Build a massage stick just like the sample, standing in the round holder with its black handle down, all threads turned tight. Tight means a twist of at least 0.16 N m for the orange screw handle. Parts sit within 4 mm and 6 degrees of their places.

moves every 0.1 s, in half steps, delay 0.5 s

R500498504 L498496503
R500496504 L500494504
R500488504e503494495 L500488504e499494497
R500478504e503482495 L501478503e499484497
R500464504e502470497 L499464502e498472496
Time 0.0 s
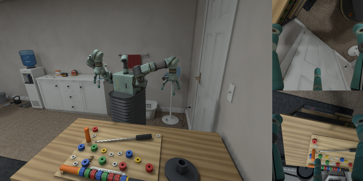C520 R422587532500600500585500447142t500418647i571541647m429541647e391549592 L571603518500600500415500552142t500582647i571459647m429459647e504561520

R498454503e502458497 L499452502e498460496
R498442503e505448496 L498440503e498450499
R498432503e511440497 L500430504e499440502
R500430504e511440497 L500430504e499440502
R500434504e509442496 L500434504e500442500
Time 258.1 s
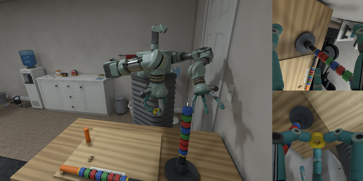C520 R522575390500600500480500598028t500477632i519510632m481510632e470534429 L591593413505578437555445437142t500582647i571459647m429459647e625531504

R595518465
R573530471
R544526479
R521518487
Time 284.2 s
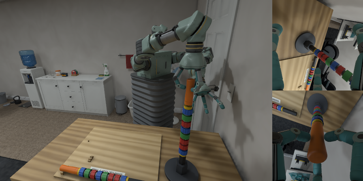C520 R552550380500600500598500481031t500476632i521511632m479511632e510513430 L592593413505578437555445437142t500582647i571459647m429459647e625531504

R501502494500350500500
R501502494500350500500
R501502494500350500500
R501500494500348500500
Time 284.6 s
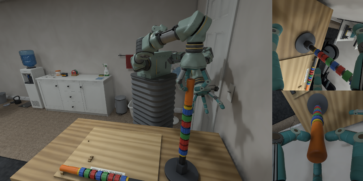C520 R552550380501600500582500557033t500476633i522512633m479512632e510511431 L591593413505578437555445437142t500582647i571459647m429459647e625531504

R500502493500348500500
R500500493500350500500
R500502493499350502500
R501500494499350502500
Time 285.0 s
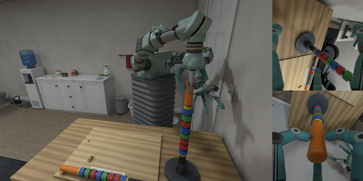C520 R552550380501600500516500599033t500476633i522512633m479512632e510510431 L591593413505578437555445437142t500582647i571459647m429459647e625531504

R501502494499350502500
R501500494502350501500
R500502493502350501500
R501502494502352501500t500504500i496498500m503499501
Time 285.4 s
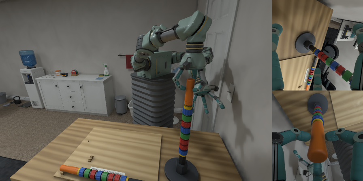C520 R552550380500600500440500580033t500476633i522512633m479512632e510509432 L591593413505578437555445437142t500582647i571459647m429459647e625531504

R500502493500370500500t500505500i495497500m504498501
R501502494500394500500t500505500m504498500
R500502493500432500500t500504500i495497500m505497500
R500502493502470501500t500500499i497498498m503499498
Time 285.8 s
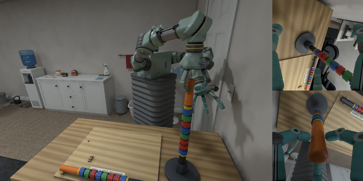C520 R552550380500600500401500513033t500476633i522512633m479512632e511508432 L591593413505578437555445437142t500582647i571459647m429459647e625531504

R501502494502512501500t500503497i493495495m507497495
R501502494500550500500t500506495i489493492m511495492
R501502494500588500500
R501500494500618500500
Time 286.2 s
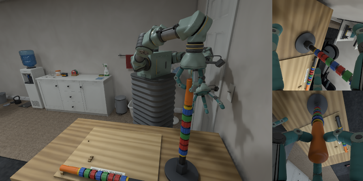C520 R552550380500600499412499453025t500481633i518511634m482510633e510508432 L592593413505578437555445437142t500582647i571459647m429459647e625531504

R500500493501638498500
R501500494501646498500e492502498
R501500494500648500500m509495494
R501500494500650500500
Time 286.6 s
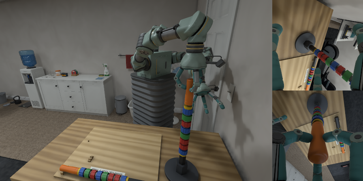C520 R552551380499600500406499467023t500481632i517509632m483509632e511508432 L592593413505578437555445437142t500582647i571459647m429459647e625531504

R501500494500650500500
R501500494500650500500
R500500496500650500500
R499500495500650500500
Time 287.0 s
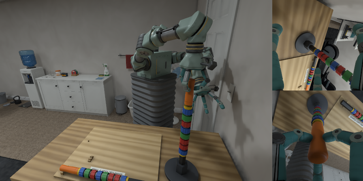C520 R552551380500600500408500540023t500481632i517509632m483509632e510509432 L591593413505578437555445437142t500582647i571459647m429459647e625531504

R500500496500650500500
R501500494500650500500
R501500494500650500500
R501500494500650500500
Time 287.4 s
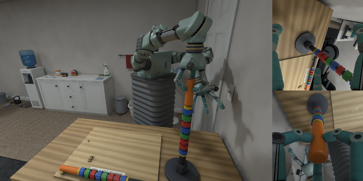C520 R552551380500600500464500593023t500481632i517509632m483509632e510510431 L591593413505578437555445437142t500582647i571459647m429459647e625531504

R500500496501650498500
R500500496500650500500
R500500496500650500500
R501500494500650500500
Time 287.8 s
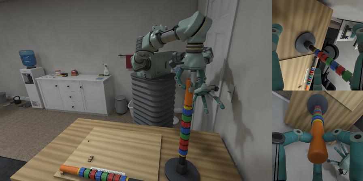C520 R552551380500600500542500591023t500480632i517509632m483509632e510511431 L591593413505578437555445437142t500582647i571459647m429459647e625531504

R501500494500650500500
R501500494498650499500
R500500493500650500500
R499500495500650500500e496510495
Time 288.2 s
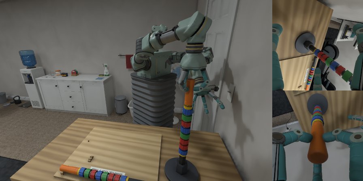C520 R552551380500600500590500543023t500481632i517509632m483509632e509512430 L591593413505578437555445437142t500582647i571459647m429459647e625531504

R500500496500650500500
R500500496500648500500
R501500494500630500500
R501500494500608500500
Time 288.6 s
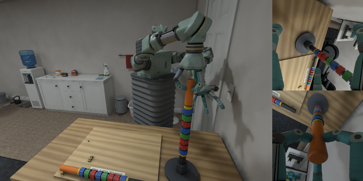C520 R552551380500600499594500465023t500481632i517509632m483509632e509513430 L591593413505578437555445437142t500582647i571459647m429459647e625531504

R501500494500570500500
hold
hold
R500500496500504500500
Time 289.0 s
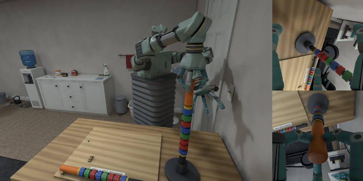C520 R552551380500600500533500406023t500481632i517509632m483509632e509516429 L592593413505578437555445437142t500582647i571459647m429459647e625531504

Ri489495493m509494495
hold
hold
R501498494t500503498i494497496m505497497
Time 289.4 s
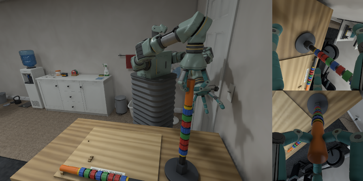C520 R552551380500600500503500400023t500481632i517509632m483509632e510517428 L591593413505578437555445437142t500582647i571459647m429459647e625531504

R501498494500494500500t500501500i500499500m501500500
R501500494500474500500t500499500i501501500m499501500
R501500494500448500500t500497500i502501500m498502500
R500502496500412500500t500497499i502501499m497502499
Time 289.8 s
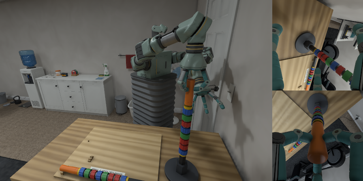C520 R552551380500600500503500400023t500480632i517509632m483509632e509517428 L591593413505578437555445437142t500582647i571459647m429459647e625531504

R499502495500384500500
R500502493500364500500
R500502493502354501500t500499500i501501500
R501502494502350501500t500499501
R501502494502350501500
